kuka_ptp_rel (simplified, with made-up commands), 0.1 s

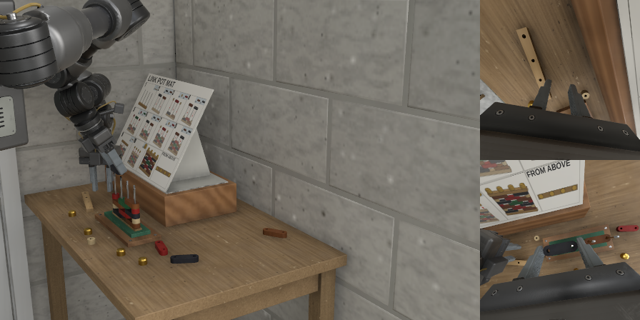R joints 101 -13 -124 99 -73 -14 47, 509 -22 161, 43 -20 -88, -42 -91 0, 64. L joints 84 6 -119 64 -61 7 -4, 592 122 56, 0 0 -100, 43 -90 0, 34. Torso joints 775. Camera -582 -1118 589, 81 53 -26, 54 -84 -1

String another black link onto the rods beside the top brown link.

R: PTP_REL {A1 -0.47, A2 -0.10, A3 -0.28, A4 -0.34, A5 0.14, A6 -0.34, A7 -0.10}
R: GRIP(52.7)
L: PTP_REL {A1 0.02, A2 0.04, A3 0.02, A4 0.09, A5 0.00, A6 -0.04, A7 0.03}
